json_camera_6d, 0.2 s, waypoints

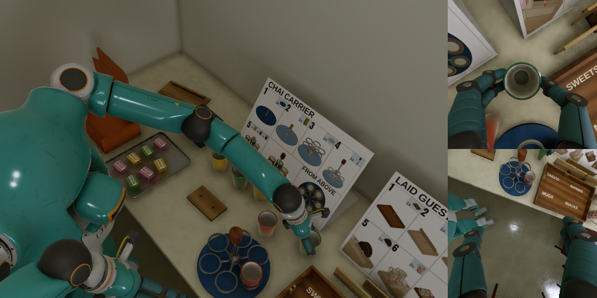R -146 265 803, 35 42 84, 85 23 -47, 126, tips 0 -75 146, 12 74 147, -12 74 147. L 245 260 1203, 38 59 71, 7 75 -66, 49, tips 0 34 146, 12 -33 147, -12 -32 147. Base. Camera 1894, 1 -65 -76
{"right": {"position": [-0.146, 0.265, 0.803], "rotation": [0.390, -0.877, 0.281, 0.852, 0.228, -0.471], "gripper": 0.126, "thumb": [0.000, -0.075, 0.146], "index": [0.012, 0.074, 0.147], "middle": [-0.012, 0.074, 0.147]}, "left": {"position": [0.245, 0.260, 1.203], "rotation": [0.922, -0.303, -0.243, 0.073, 0.751, -0.656], "gripper": 0.049, "thumb": [0.000, 0.034, 0.146], "index": [0.012, -0.033, 0.147], "middle": [-0.012, -0.032, 0.147]}, "base": [0.000, 0.000, 0.000]}

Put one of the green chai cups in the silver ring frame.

{"right": {"position": [-0.145, 0.265, 0.803], "rotation": [0.391, -0.877, 0.281, 0.852, 0.229, -0.471], "gripper": 0.126, "thumb": [0.000, -0.075, 0.146], "index": [0.012, 0.074, 0.147], "middle": [-0.012, 0.074, 0.147]}, "left": {"position": [0.245, 0.260, 1.204], "rotation": [0.922, -0.302, -0.243, 0.074, 0.751, -0.656], "gripper": 0.033, "thumb": [0.000, 0.022, 0.143], "index": [0.012, -0.024, 0.145], "middle": [-0.012, -0.025, 0.145]}, "base": [0.000, 0.000, 0.000]}
